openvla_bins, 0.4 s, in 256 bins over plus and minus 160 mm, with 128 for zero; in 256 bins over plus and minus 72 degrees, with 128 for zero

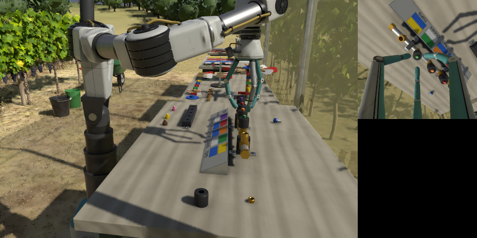R 208 -41 887, 0 95 31, -9 -31 95, 43, tips 0 -28 199, 25 13 199, -24 14 199. Base. Camera 387, 0 -95 -31

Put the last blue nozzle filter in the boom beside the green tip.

128 127 128 128 128 128 64 128 128 128 128 128 128 128 128 128 128 128 128
